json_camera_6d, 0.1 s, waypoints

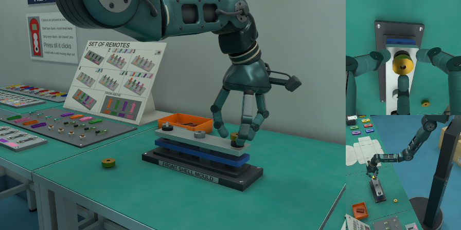R 136 40 690, -11 97 20, -88 0 -48, 43, tips 0 -30 152, 26 15 152, -25 15 152. Base. Camera 313, 0 -97 -25
{"arm": {"position": [0.136, 0.040, 0.690], "rotation": [0.466, 0.227, -0.855, -0.878, -0.003, -0.479], "gripper": 0.043, "thumb": [0.000, -0.030, 0.152], "index": [0.026, 0.015, 0.152], "middle": [-0.025, 0.015, 0.152]}, "base": [0.000, 0.000, 0.000]}

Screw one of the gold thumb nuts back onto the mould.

{"arm": {"position": [0.136, 0.041, 0.689], "rotation": [0.455, 0.227, -0.861, -0.883, -0.013, -0.470], "gripper": 0.041, "thumb": [0.000, -0.027, 0.152], "index": [0.024, 0.014, 0.152], "middle": [-0.024, 0.014, 0.152]}, "base": [-0.001, 0.000, 0.001]}
